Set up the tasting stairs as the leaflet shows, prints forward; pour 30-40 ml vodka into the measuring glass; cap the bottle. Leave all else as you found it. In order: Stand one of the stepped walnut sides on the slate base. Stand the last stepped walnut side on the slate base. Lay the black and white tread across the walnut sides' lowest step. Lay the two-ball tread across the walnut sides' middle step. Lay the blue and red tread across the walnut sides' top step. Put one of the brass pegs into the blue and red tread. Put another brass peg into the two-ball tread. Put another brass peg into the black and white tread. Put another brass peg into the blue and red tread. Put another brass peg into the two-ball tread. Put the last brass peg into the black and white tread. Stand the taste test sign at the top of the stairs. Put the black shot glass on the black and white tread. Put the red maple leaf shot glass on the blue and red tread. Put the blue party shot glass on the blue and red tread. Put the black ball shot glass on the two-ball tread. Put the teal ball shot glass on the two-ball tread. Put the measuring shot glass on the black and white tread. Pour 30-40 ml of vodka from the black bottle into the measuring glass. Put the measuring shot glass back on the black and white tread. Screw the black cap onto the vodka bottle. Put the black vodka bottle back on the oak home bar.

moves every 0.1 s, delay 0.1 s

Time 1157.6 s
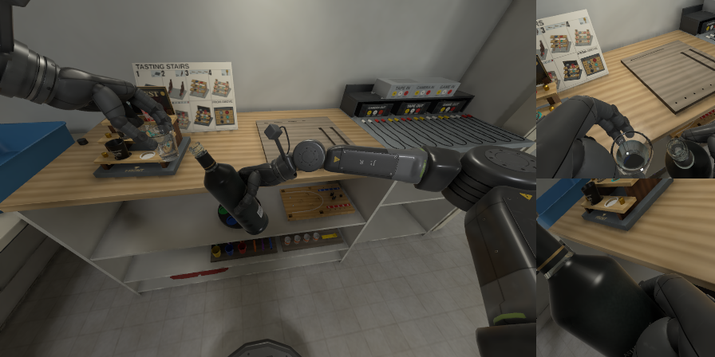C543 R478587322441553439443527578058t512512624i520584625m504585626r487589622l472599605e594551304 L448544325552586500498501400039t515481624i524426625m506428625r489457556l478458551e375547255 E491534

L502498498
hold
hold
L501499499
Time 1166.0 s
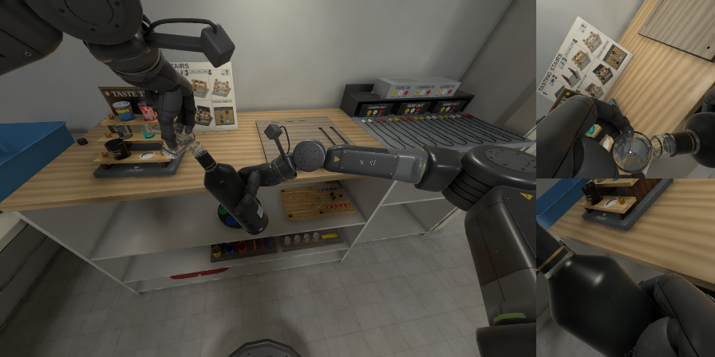C543 R478587322441553439443527578058t512512624i520584625m504585626r487589622l472599605e594550304 L458543325478597502497501400039t515481624i524426625m506428625r489457556l478458551e398520271 E491534

hold
hold
hold
hold
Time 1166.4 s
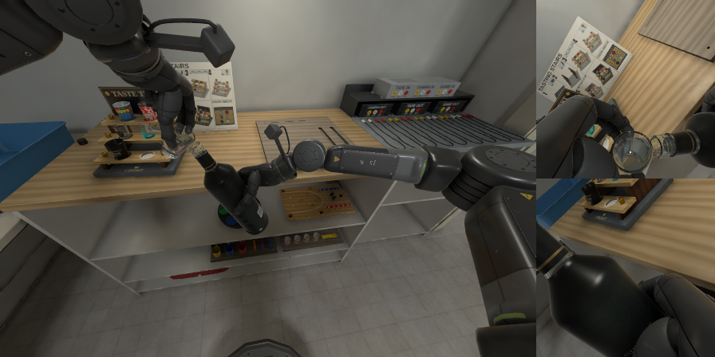C543 R478587322441553439443527578058t512512624i520584625m504585626r487589622l472599605e594550304 L458543325478597502497501400039t515481624i524426625m506428625r489457556l478458551e398520271 E491534

L500499498500500499500
L500499498500500497500
L499498498500500495500
L498498499500500494500
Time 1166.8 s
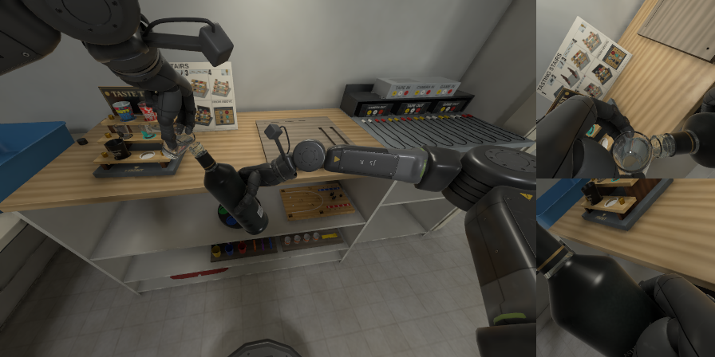C543 R478587322441553439443527578058t512512624i520584625m504585626r487589622l472599605e594550304 L458543325479598502497501400039t515481624i524426625m506428625r489457556l478458551e397521270 E491534

L498498499500500494500
L498498498500500494500
L498498498500500493500
L497498499500500492500
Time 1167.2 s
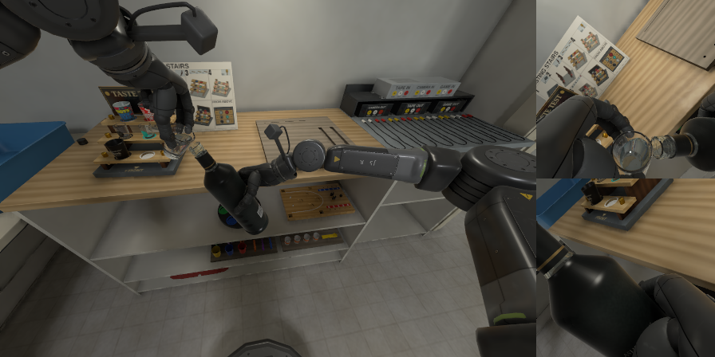C543 R478587322441553439443527578058t512512624i520584625m504585626r487589622l472599605e594550304 L457543325488599501498501400039t515481624i524426625m506428625r489457556l478458551e395523269 E491534

L497498499500500493500
L497498498500500493500
L497499498500500492500
L496499498500500492500
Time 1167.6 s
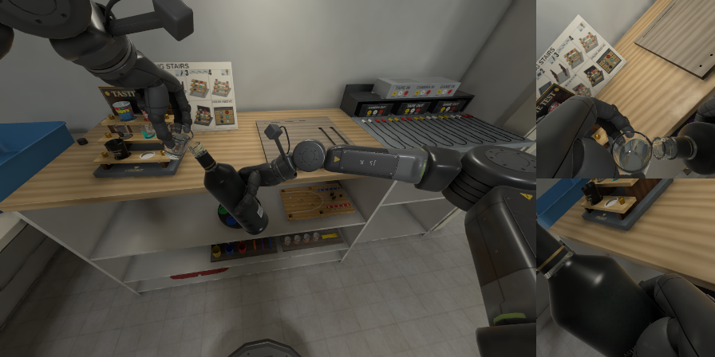C543 R478587322441553439443527578058t512512624i520584625m504585626r487589622l472599605e594550304 L457543325499600501498501400039t515481624i524426625m506428625r489457556l478458551e391526268 E491534

L495499499500500491500
L494499499500500490500e489509492
L493499499500500489500e487510490
L492499498500500489500
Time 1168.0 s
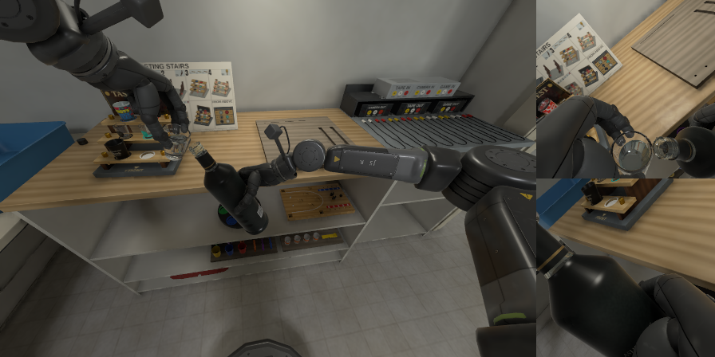C543 R478587322441553439443527578058t512512624i520584625m504585626r487589622l472599605e594550304 L455543325512599501498502400039t515481624i524426625m506428625r489457556l478458551e386530265 E491534

L491499498500500488500
L490500499500500487500
L490499500500500487500
L490499499500500487500
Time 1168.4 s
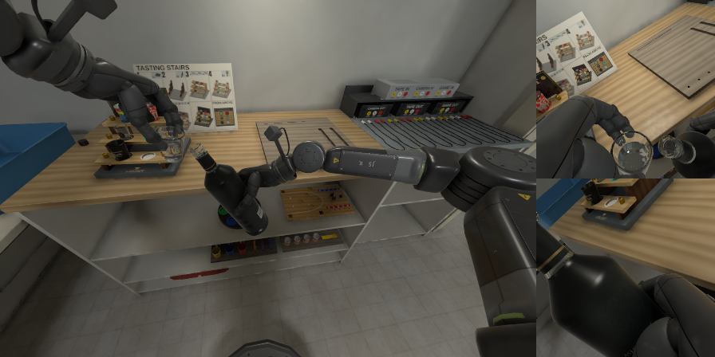C543 R478588322441553439443527578058t512512624i520584625m504585626r487589622l472599605e594551304 L452544325529596501498502400039t515481624i524426625m506428625r489457556l478458551e380536260 E491534

L492499498500500488500
L494499498500500489500
L496500499500500491500
L497500499500500493500
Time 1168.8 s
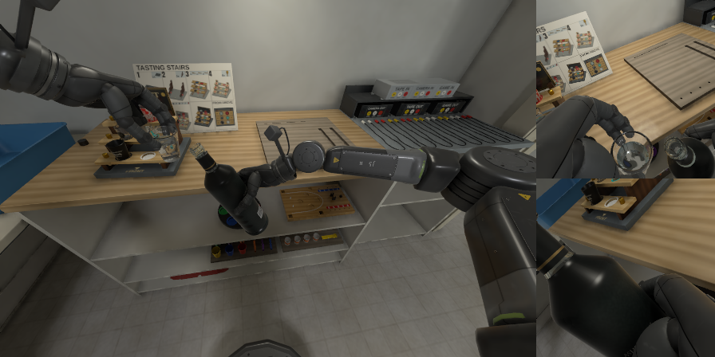C543 R478588322441553439443527578058t512512624i520584625m504585626r487589622l472599605e594551304 L449544325545589501499502400039t515481624i524426625m506428625r489457556l478458551e376542255 E491534

hold
hold
hold
hold
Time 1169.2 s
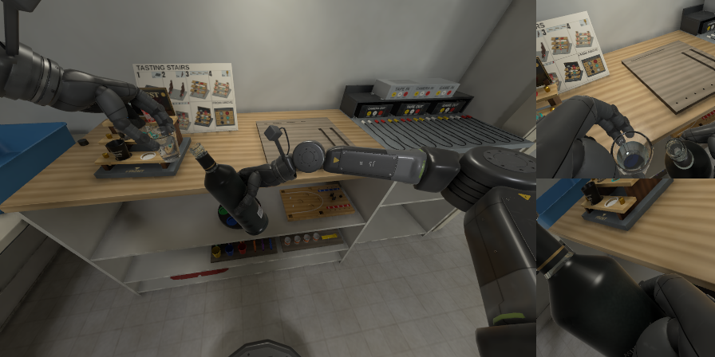C543 R478588322441553439443527578058t512512624i520584625m504585626r487589622l472599605e594551304 L448544325551586501499502400039t515481624i524426625m506428625r489457556l478458551e375545253 E491534

hold
hold
hold
hold
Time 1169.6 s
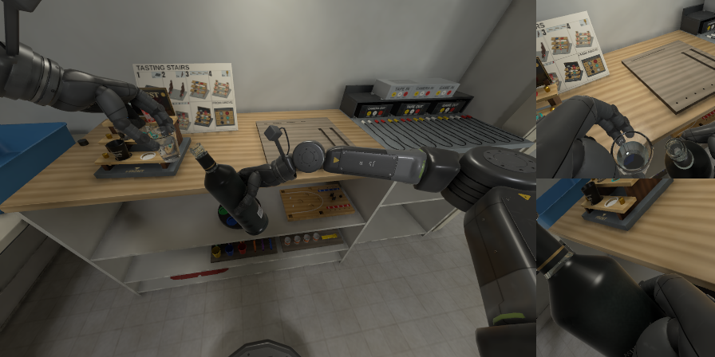C543 R478588322441553439443527578058t512512624i520584625m504585626r487589622l472599605e594551304 L448544325550586501499502400039t515481624i524426625m506428625r489457556l478458551e374544253 E491534

hold
L500499500
L499499501500498500500t503481496
L497499501500497499500
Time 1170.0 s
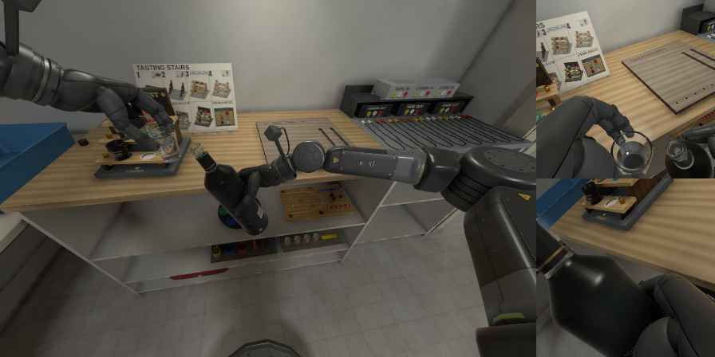C543 R478588322441553439443527578058t512512624i520584625m504585626r487589622l472599605e594551304 L448544325550586501499502400039t515481624i524426625m506428625r489457556l478458551e374545253 E491534

L496500501500496500500
L494500502500494500500
L493500503500493500500
L492500504500492500500
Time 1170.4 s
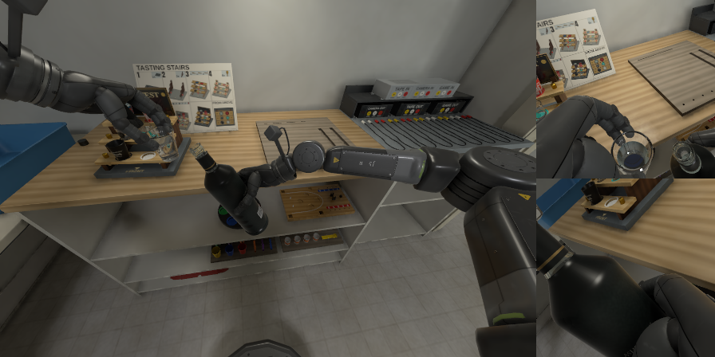C543 R478588322441553439443527578058t512512624i520584625m504585626r487589622l472599605e594551304 L446545327551586504505502400039t515481624i524426625m506428625r489457556l478458551e374545253 E491534

L491501505500491500500
L491501506500491500500
L489501507500490500500
L488502507500488501500
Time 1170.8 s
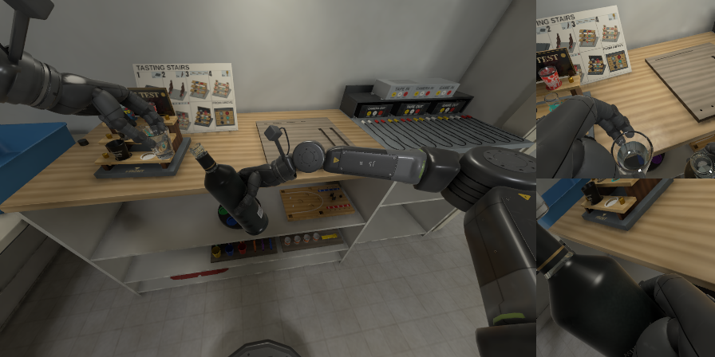C543 R478588322441553439443527578058t512512624i520584625m504585626r487589622l472599605e594551304 L442546329550586510517501401039t515481624i524426625m506428625r489457556l478458551e374545252 E491534

L486502507499487501500
L486502508499487500500e500496499
L485502510500486500500
L484503511500485500500
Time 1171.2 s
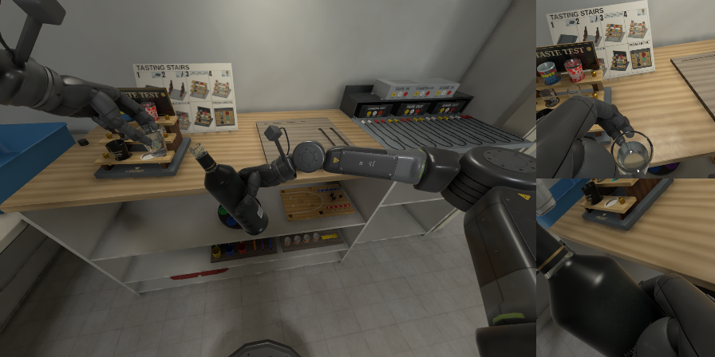C543 R478588322441553439443527578058t512512624i520584625m504585626r487589622l472599605e594551304 L436547333547586518534501406039t515481624i524426625m506428625r489457556l478458551e373544251 E491534

L483503511500485500500
L482504511500485500500
L480504512500484501500
L480504513500483501500
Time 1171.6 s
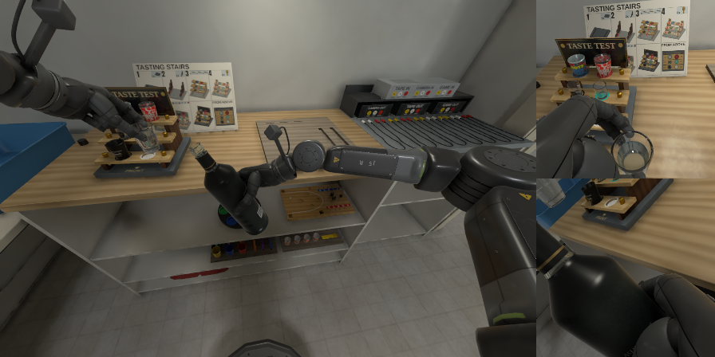C543 R478587322441553439443527578058t512512624i520584625m504585626r487589622l472599605e594551304 L428549339543586527554500416039t515481624i524426625m506428625r489457556l478458551e374543251 E491534

L479504514500483500500
L478505515500482500500
L475505517499482500500
L475505518500482500500e506496509
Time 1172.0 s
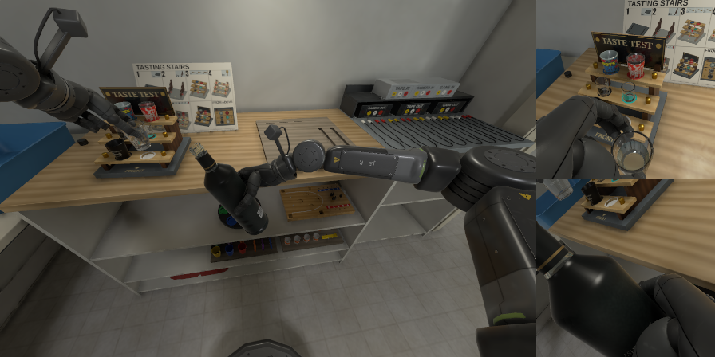C543 R478587322441553439443527578058t512512624i520584625m504585626r487589622l472599605e594551304 L418551346534586537573500432039t515481624i524426625m506428625r489457556l478458551e375543254 E491534

L473506518500483500500
L473506518500483501500
L476506518500482501500
L480508518501482501500
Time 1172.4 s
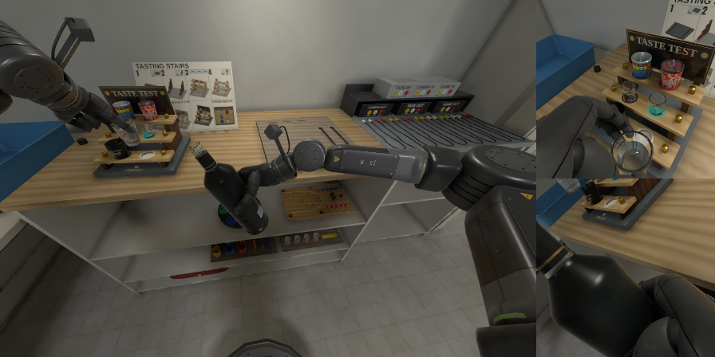C543 R478587321441553439443527578058t512512624i520584625m504585626r487589622l472599605e595550304 L407554354525587543588499452039t515481624i524426625m506428625r489457556l478458551e378542258 E491534

L486509516501483500500
L490509515500483500500
L493509513500483501500t501481496
L495509512500484501500
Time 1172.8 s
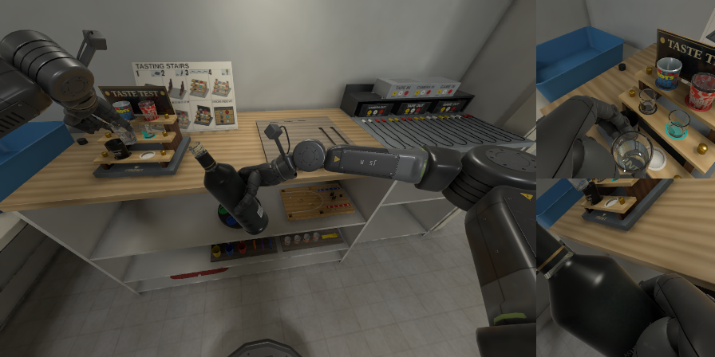C543 R478587321441553439443527578058t512512624i520584625m504585626r487589622l472599605e595550304 L400558360514587548596499472039t515481624i524426625m506428625r489457556l478458551e383542265 E491534

L498510511500484500500
L499510510500485500500
L500509509501486501500e518499516
L501508508501486501500
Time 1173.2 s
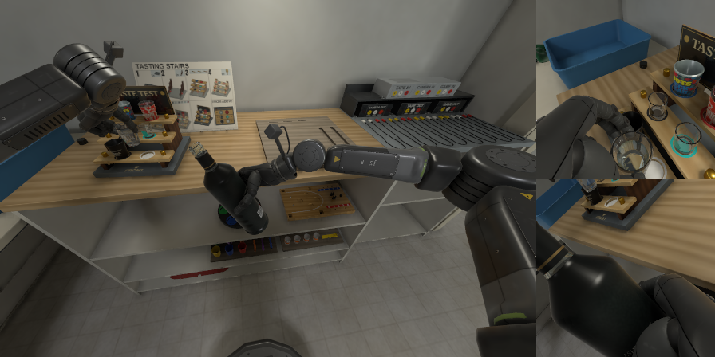C543 R478587321441553439443527578058t512512624i520584625m504585626r487589622l472599605e595550304 L397563367501587549600500498039t515481624i524426625m506428625r489457556l478458551e390543273 E491534

L501506508500487500500
L502507508500488500500
L501507507500489500500
L501506506500490500500
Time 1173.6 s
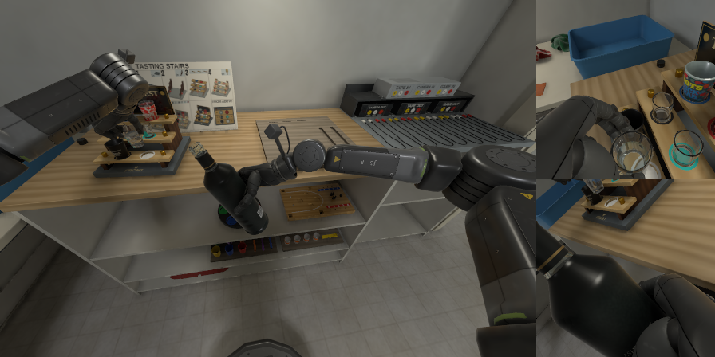C543 R478587321441553439443527578058t512512624i520584625m504585626r487589622l472599605e595550304 L396567371492587549599500517039t515481624i524426625m506428625r489457556l478458551e398543279 E491534

L500506505500491500500
L501506504501492500500
L501508503501493500500
L501508503500495500500
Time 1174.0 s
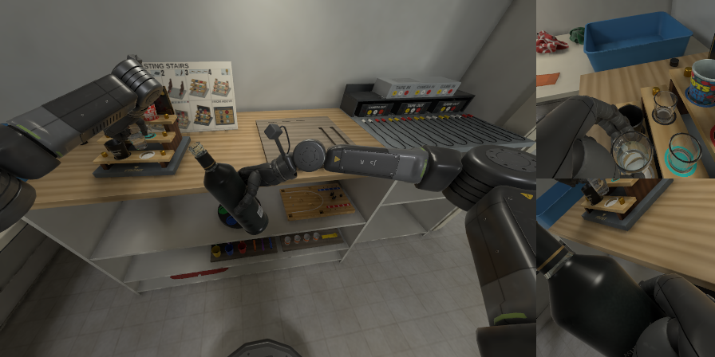C543 R478587321441553439443527578058t512512624i520584625m504585626r487589622l472599605e595550304 L396571373485587547595500530039t515481624i524426625m506428625r489457556l478458551e405544284 E491534

L500507502500497501500
L500506500
L500504499
L500502498
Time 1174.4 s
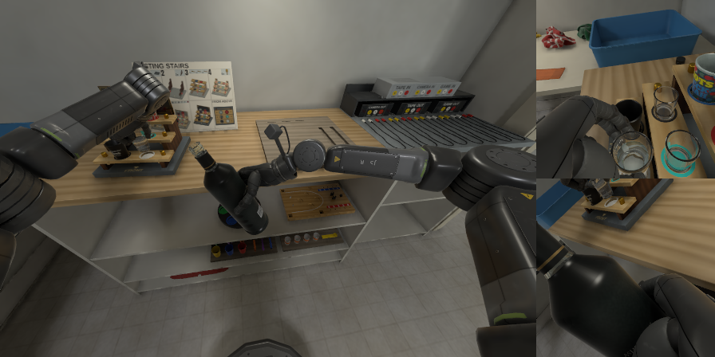C543 R478587321441553439443527578058t512512624i520584625m504585626r487589622l472599605e594550304 L396574375482587547594501535039t515481624i524426625m506428625r489457556l478458551e408546286 E491534

hold
hold
L500498499500500499500
hold
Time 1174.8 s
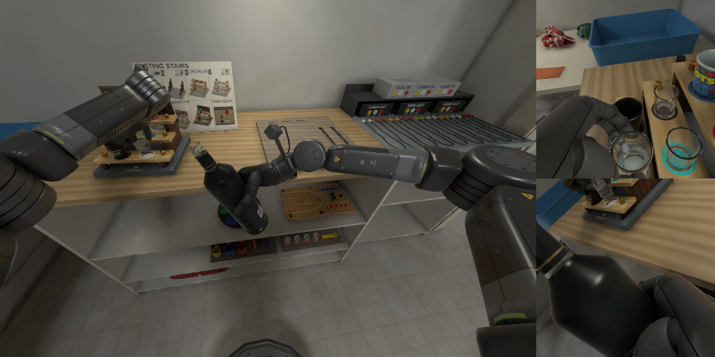C543 R478587321441553439443527578058t512512624i520584625m504585626r487589622l472599605e595550304 L396575375482587547594501535039t515481624i524426625m506428625r489457556l478458551e408546286 E491534

hold
hold
hold
L500497498
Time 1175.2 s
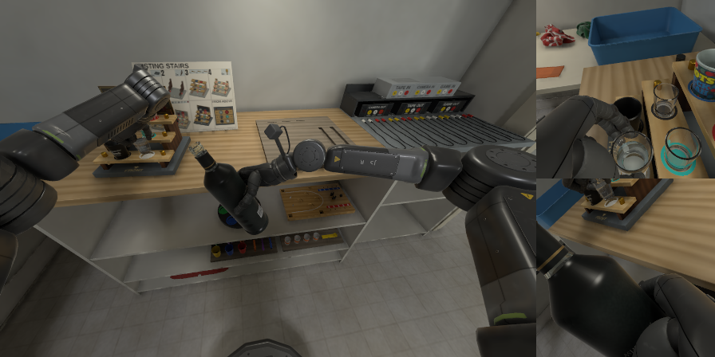C543 R478587321441553439443527578058t512512624i520584625m504585626r487589622l472599605e595550304 L396576375483587547594500535039t515481624i524426625m506428625r489457556l478458551e408546286 E491534

hold
hold
hold
L500500497500500501500
